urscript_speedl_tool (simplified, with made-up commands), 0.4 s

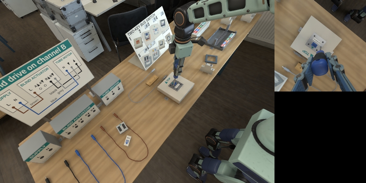R 153 524 475, 3 100 1, 16 1 -99, 31. Base. Camera 743, -10 83 55, 99 12 0

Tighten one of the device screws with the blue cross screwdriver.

speedl(in_tool([0.001, -0.003, -0.038, 0.00, 0.00, -0.09]), a=5)
rq_move(208)
set_base([0.000, 0.000, 0.000])
